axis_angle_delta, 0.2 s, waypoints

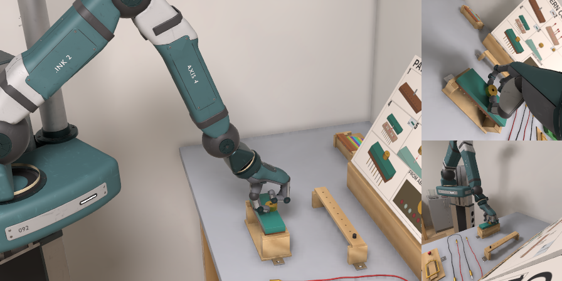R 262 488 75, 0 0 -100, 41 91 0, 6, tips 7 32 108, 28 61 108, 6 45 69. Base. Camera 1064 -379 837, -67 59 -44, 68 73 -6

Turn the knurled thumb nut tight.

position: 0.0 0.1 -0.1; rotation: -0.77 -0.46 -0.45 0.1; gripper: 0.0; thumb: 0.8 0.1 -0.2; index: -0.6 -0.1 -0.2; middle: 0.0 0.0 -0.1
base: 0.0 0.0 0.0
